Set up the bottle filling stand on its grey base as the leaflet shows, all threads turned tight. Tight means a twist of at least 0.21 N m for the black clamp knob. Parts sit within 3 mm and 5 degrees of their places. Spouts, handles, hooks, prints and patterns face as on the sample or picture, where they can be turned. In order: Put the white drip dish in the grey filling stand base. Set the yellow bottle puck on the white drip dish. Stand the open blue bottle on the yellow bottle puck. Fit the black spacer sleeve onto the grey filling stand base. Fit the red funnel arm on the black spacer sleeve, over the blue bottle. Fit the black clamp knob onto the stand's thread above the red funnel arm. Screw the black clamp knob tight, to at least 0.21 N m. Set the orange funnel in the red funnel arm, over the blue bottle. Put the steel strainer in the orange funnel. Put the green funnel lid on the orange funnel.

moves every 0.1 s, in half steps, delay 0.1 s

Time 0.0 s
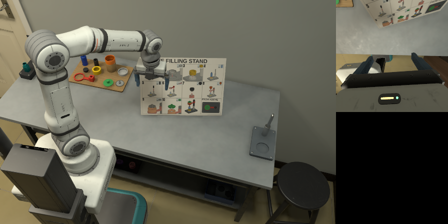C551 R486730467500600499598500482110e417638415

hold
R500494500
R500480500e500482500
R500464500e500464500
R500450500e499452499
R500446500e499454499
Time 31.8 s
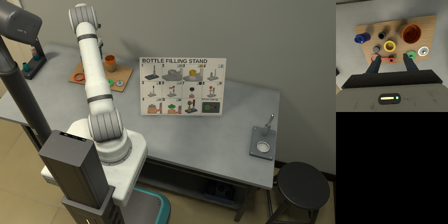C551 R402779567500600499596500471063e422666493

R498518504
R500510500
hold
hold
hold
hold
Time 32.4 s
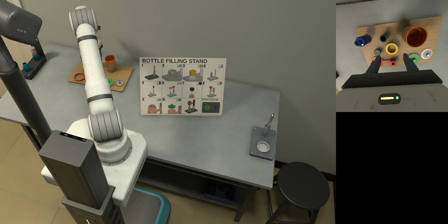C551 R401783568500600500596500471063e421670495

hold
R499516498
R499534498
R499556498
R498568501
R500568500
R500556500
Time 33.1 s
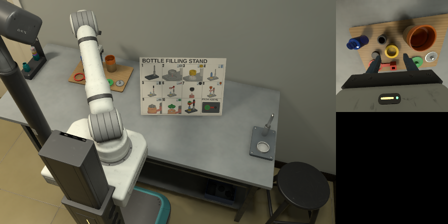C551 R401793568500600500596500471063e420676498

R500538500
R500526500500500500481
R500516500
R500508500
R500502500
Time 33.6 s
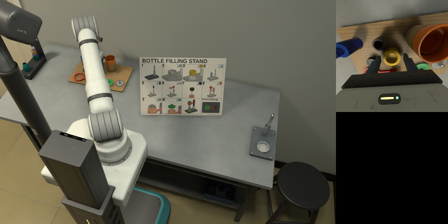C551 R401803568500600500596500471063e419682501

hold
R500500500500500500493
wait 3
R499480498
R499458498
R500432500
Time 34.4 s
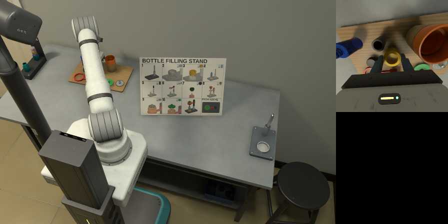C551 R401802568500600500596500471048e419682501

R504420495
R513418484
R527426465
R551438437
R571448411
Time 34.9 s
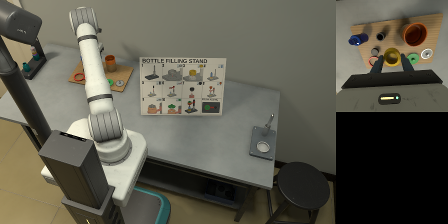C551 R403784565500600500596500471048e422668494

R584450393
R590446384
R594444379
R596446378
R596446378499500498500
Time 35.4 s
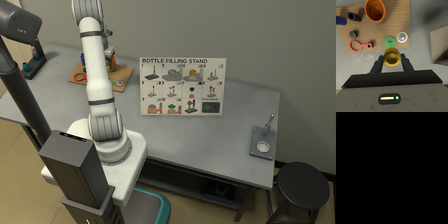C551 R424770538499600500596501471048e434644475

R598448381
R605454384
R614462390
R624474397
R632484406
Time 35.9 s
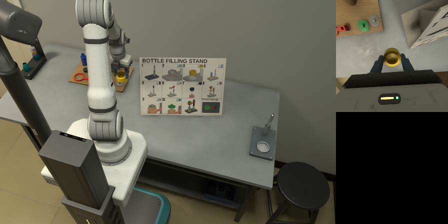C551 R449758509499600500596501471048e446628449

R641498420
R648508429
R653518438
R656522441
R655524444
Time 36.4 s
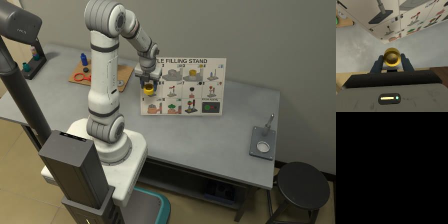C551 R484758488499600500596501471048e458626438

R656524446501500497500
R655526444
R657526443
R657526443
R658524444
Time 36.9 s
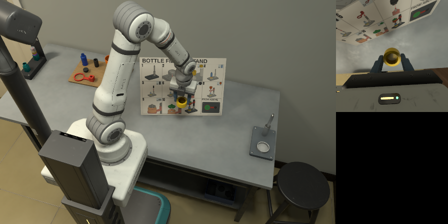C551 R522764474499600501596501471048e478631439

R656524446
R657526443
R657526443
R657526443
R655526444
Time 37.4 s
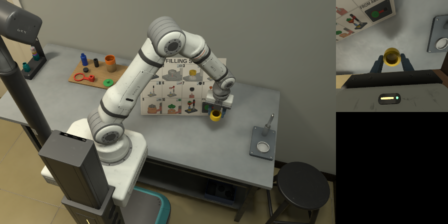C551 R560770459499600500596501471048e502643436

R655526444
R655526444
R651528444
R632534452
R607546462
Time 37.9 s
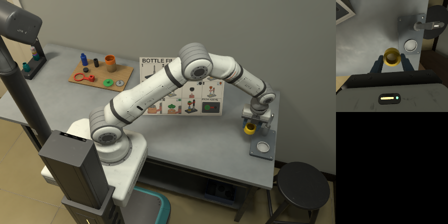C551 R598776445499600500596501471048e525664430

R570564475
R540578485
R518566495
R506546498
R501524502
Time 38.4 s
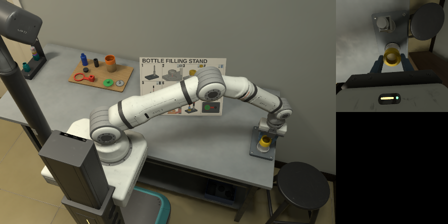C551 R615791439499600500596501471048e536684427

R500512500
hold
hold
R500500500
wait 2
R500508500
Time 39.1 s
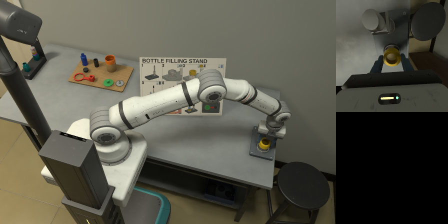C551 R615795439500600500596500471048e537686427

R499514498
R499518498
R500514500
hold
hold
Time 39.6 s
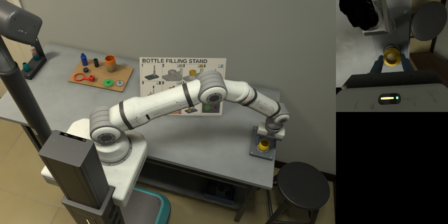C551 R615798439500600500596500471048e538688427

hold
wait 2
R500502500
R499506498
R499510498
R500512500
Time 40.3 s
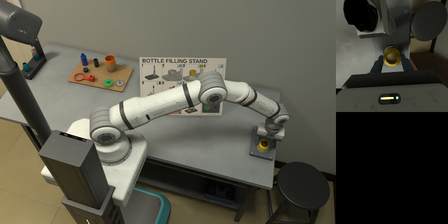C551 R615799439500600500596500471048e538689427

R500510500
R500510500
R500510500
R500512500
R500508500
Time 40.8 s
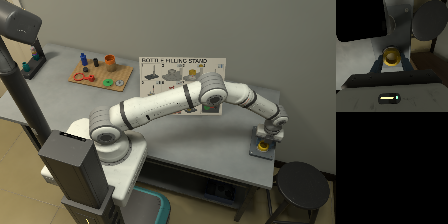C551 R615802439500600500596500471048e539691427

hold
hold
R500500500
hold
hold
R500500500
R500500500500500500511
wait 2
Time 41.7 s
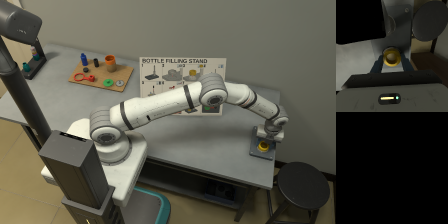C551 R615802439500600500596500471051e539691427

hold
R500494500
R500480500
R497460499
R497444499
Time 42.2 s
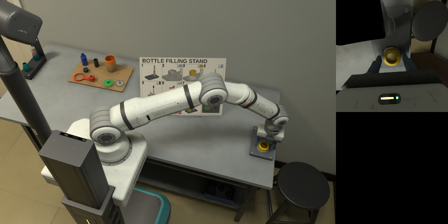C551 R615801439500600500596500471059e539690427

R498430501
R498420501
R487420506500500500488
R466434513
R442454525
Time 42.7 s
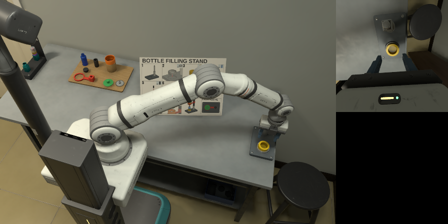C551 R614783439500600500596500471058e534678427

R419468533
R404474540
R396476543
R396478543
R396478543
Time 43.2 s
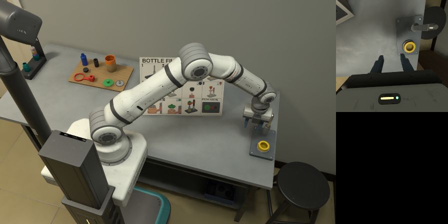C551 R593774448500600500596500471047e521660431

R398478545
R398478545
R398478542
R398478542
R398476542
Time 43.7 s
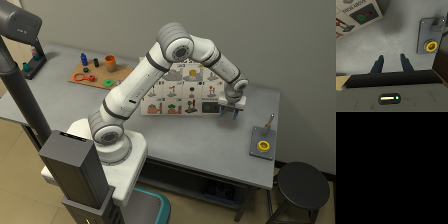C551 R567769459501600500596499471047e505645436

R399476544
R398478542
R396478543
R396478543
R396478543
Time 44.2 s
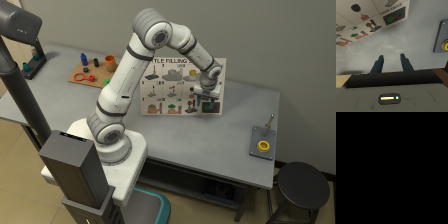C551 R541763470501600500596499471047e488635438

R401478543
R409478540
R421482534
R444488524
R467492515
